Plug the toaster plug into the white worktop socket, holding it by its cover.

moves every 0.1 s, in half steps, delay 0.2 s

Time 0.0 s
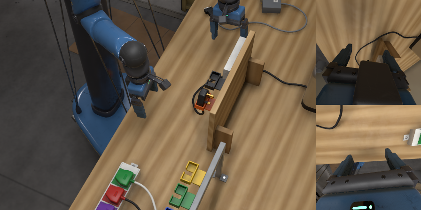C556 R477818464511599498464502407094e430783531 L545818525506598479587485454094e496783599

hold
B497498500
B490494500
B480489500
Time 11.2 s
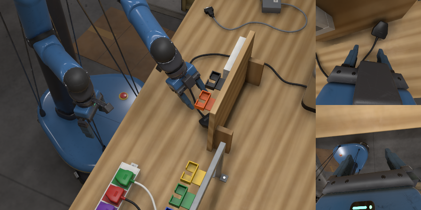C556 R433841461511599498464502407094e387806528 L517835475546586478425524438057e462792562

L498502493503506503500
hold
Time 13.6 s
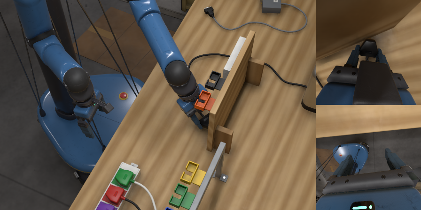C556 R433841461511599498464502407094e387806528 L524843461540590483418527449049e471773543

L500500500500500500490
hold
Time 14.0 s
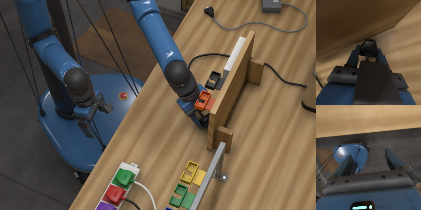C556 R433841461511599498464502407094e387806528 L524843461540590483418527449049e471773543

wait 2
L491492511
L482482521
L475470531497498495500
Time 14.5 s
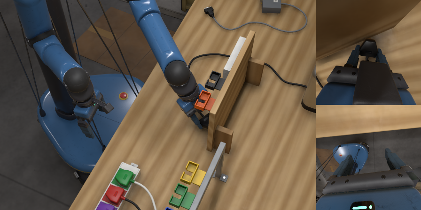C556 R433841461511599498464502407094e387806528 L524842461540590483418527449049e470775545

L473462540492494488500
R499500502 L478458547483490480500
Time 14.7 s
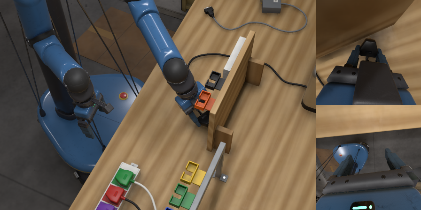C556 R433841461511599498464502407094e387806528 L522841463540590483418527449049e469778547

L485454551475484470500
L495456551472482468500
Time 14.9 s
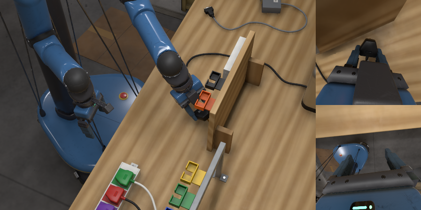C556 R433841461511599498464502407094e387806528 L518835469546587480421529445049e462789558

L500460548470484468500
L506466548470486468500
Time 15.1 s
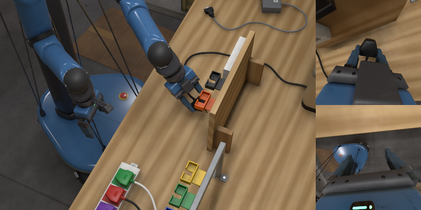C556 R433841461511599498464502407094e387806528 L517832473554581476427531440049e459793562

L512470547468488470500
L517472547465488470500
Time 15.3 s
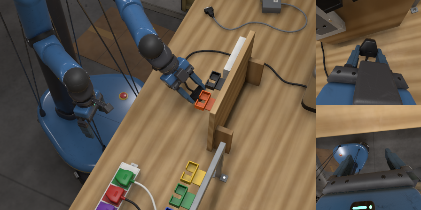C556 R433841461511599498464502407094e387806528 L517826480567568470436532430049e454801575

L520474547465490470500
L522476548465492470500
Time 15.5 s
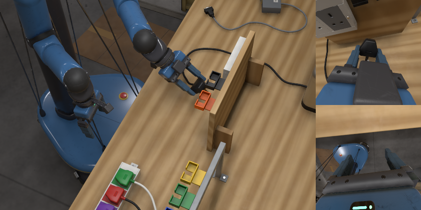C556 R433841461511599498464502407094e387806528 L519823485575556465443529423049e451804583

L523478549464492468500
L525478551464494468500
